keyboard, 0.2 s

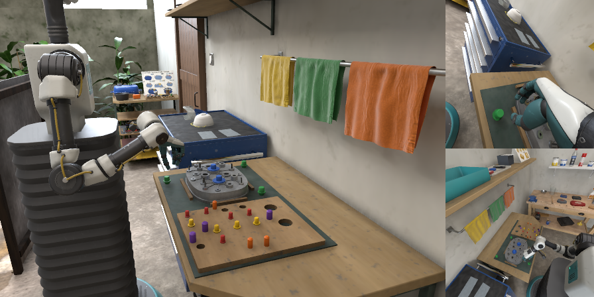R -208 450 1207, 4 100 6, 50 -7 86, 29, tips 15 25 124, 23 69 126, 6 69 126, -10 41 64, -22 39 59. Base. Camera 535, -1 31 95, 100 2 0

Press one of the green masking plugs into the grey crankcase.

> a15 f8 s2 q1 x1 ring 0 -1 1
